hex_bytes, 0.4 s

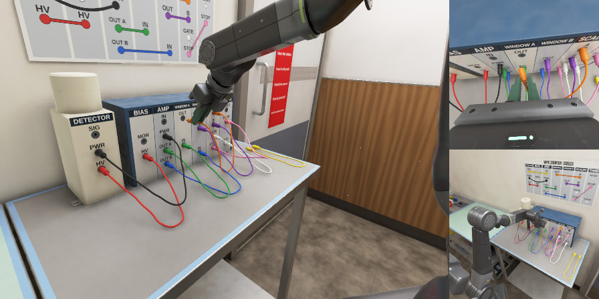R -74 162 659, -45 80 40, 67 1 74, 12. Base. Camera 345, 1 36 93, 100 -3 0

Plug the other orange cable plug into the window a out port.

8887E686B6C17DE974FFF800800800
